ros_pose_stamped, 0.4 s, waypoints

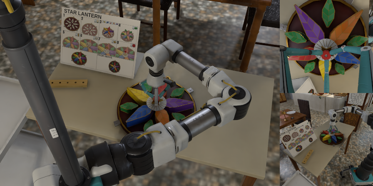R 435 -423 66, 0 0 -100, -14 99 0, 24, tips 0 -19 167, 16 9 167, -15 10 167. Base. Camera -441 -74 1304, 60 -19 -78, -34 -94 -4
pose: {position: {x: 0.4352, y: -0.4234, z: 0.0663}, orientation: {x: -0.068, y: 0.998, z: 0.000, w: 0.000}}
gripper: {position: 0.0242}
thumb: {thumb_x: 0.0000, thumb_y: -0.0187, thumb_z: 0.1673}
index: {index_x: 0.0160, index_y: 0.0089, index_z: 0.1672}
middle: {middle_x: -0.0154, middle_y: 0.0101, middle_z: 0.1670}
base: {forward: 0.0000, left: 0.0000, turn_left: 0.000}

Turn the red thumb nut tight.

pose: {position: {x: 0.4363, y: -0.4241, z: 0.0665}, orientation: {x: 0.464, y: 0.886, z: 0.000, w: -0.001}}
gripper: {position: 0.0244}
thumb: {thumb_x: 0.0000, thumb_y: -0.0201, thumb_z: 0.1673}
index: {index_x: 0.0166, index_y: 0.0091, index_z: 0.1669}
middle: {middle_x: -0.0157, middle_y: 0.0105, middle_z: 0.1669}
base: {forward: 0.0001, left: 0.0001, turn_left: 0.000}
